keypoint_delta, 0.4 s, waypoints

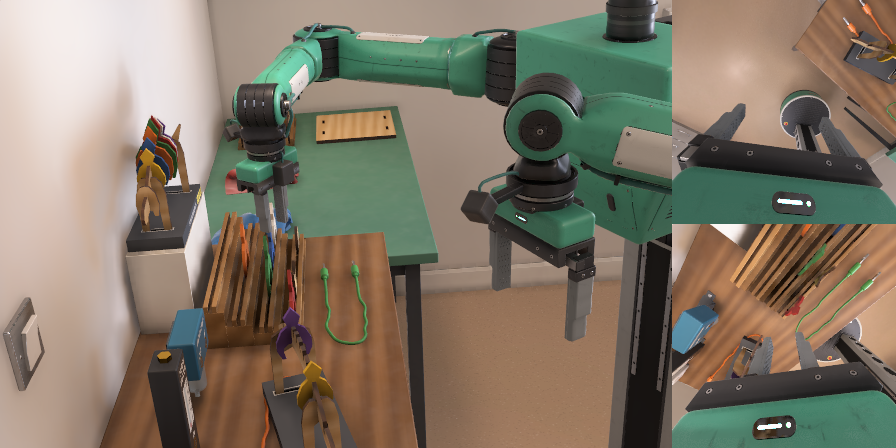R -154 614 1328, 0 100 1, 58 -1 81, 34. L 180 478 780, -1 100 1, -47 -1 89, 110. Camera 852, -3 43 90, 100 7 0

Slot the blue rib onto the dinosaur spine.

R481527607486500515517500481 L500500500
